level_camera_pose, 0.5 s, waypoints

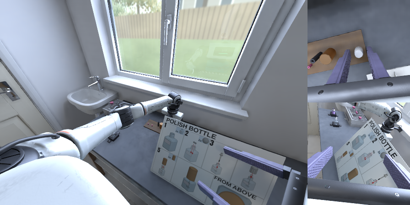R 181 316 142, -49 44 75, 78 -16 61, 128. L 115 555 494, 0 100 0, 82 0 -58, 40. Base. Camera 590, 0 55 84, 100 0 0
R545579286451544575578484561128 L529639374500600500582500442040 B500500500

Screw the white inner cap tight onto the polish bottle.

L529639374500600500582500442015 B499500500
